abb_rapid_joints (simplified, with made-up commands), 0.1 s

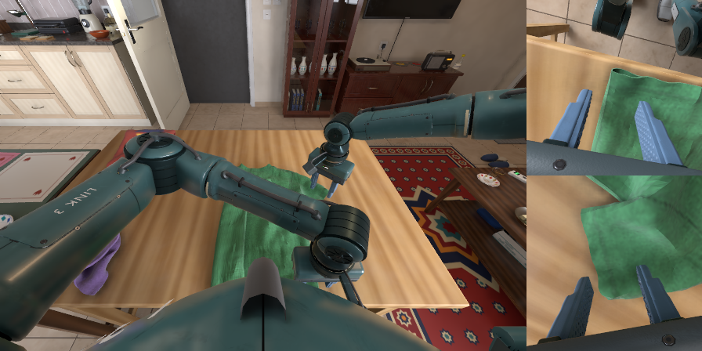R joints 103 32 -124 90 102 -63 -87, 499 -179 834, 0 0 -100, 65 76 0, 46. L joints 80 -7 -100 106 78 -85 -64, 243 -110 830, 1 -1 -100, -1 100 -1, 46. Torso joints 350. Base. Head 0 45. Camera 110 0 1280, 71 0 -71, 0 -100 0
T_ROB_R: MoveAbsJ [102.5,32.0,-123.9,90.3,101.5,-63.4,-86.9], v10, fine, tool0;
T_ROB_R: g_MoveTo 45.9;
T_ROB_L: MoveAbsJ [80.1,-7.3,-99.7,106.4,77.7,-84.6,-64.4], v10, fine, tool0;
T_ROB_L: g_MoveTo 45.7;
Set_torso [350.0];
Set_base [0.0,0.0,0.0];
Set_head [0.0,45.1];

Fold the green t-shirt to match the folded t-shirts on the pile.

T_ROB_R: MoveAbsJ [101.7,32.4,-124.1,90.8,100.4,-61.9,-86.4], v50, fine, tool0;
T_ROB_L: MoveAbsJ [79.5,-7.3,-100.4,106.0,77.2,-84.0,-64.8], v40, fine, tool0;
Set_base [0.0,-0.1,0.0];
